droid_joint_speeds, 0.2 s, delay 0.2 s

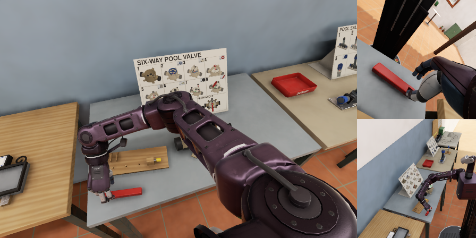R joints 71 18 -99 74 114 -76 -102, 414 0 882, 0 0 -100, -87 50 0, 34, tips 13 16 104, 20 63 105, 5 63 105, -8 34 56, -18 33 50. Torso joints 743. Base. Camera 114 -49 1462, 53 -40 -75, -61 -79 0

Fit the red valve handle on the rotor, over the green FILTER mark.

[-0.09, -0.10, -0.16, -0.25, 0.06, 0.12, -0.21, 0.59, 0.000, 0.013, 0.000, 0.000, -0.016, 0.002, 0.000, -0.013, 0.000, 0.000, 0.000, 0.000, 0.000, 0.000, 0.000, 0.005, 0.000, 0.000, 0.00]
